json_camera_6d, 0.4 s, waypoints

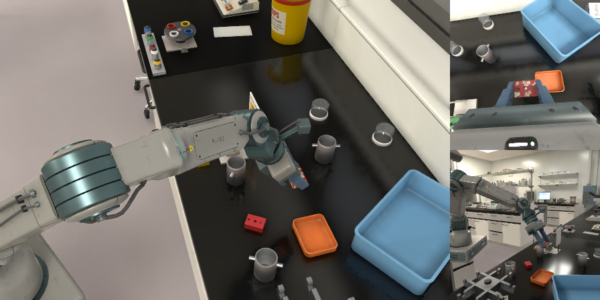R 165 56 1036, 55 44 71, 26 72 -65, 45. Camera 937, -1 -69 -72
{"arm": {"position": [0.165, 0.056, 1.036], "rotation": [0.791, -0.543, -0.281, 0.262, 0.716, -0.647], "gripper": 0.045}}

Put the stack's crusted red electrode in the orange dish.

{"arm": {"position": [0.209, 0.145, 1.035], "rotation": [0.789, -0.544, -0.286, 0.255, 0.713, -0.654], "gripper": 0.035}}
